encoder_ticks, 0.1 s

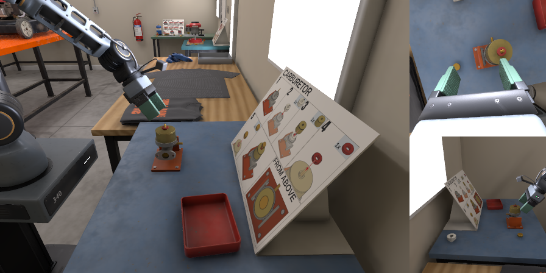R joints -36 0 132 -51 33 -107, 416 159 143, 56 -12 -82, 0 -99 14, 80. Torso joints 460. Camera 591 -518 427, -3 87 -48, 100 4 0
1641,2048,3555,1470,2424,833,80,460

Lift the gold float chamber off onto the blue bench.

1672,2015,3591,1342,2405,977,80,460
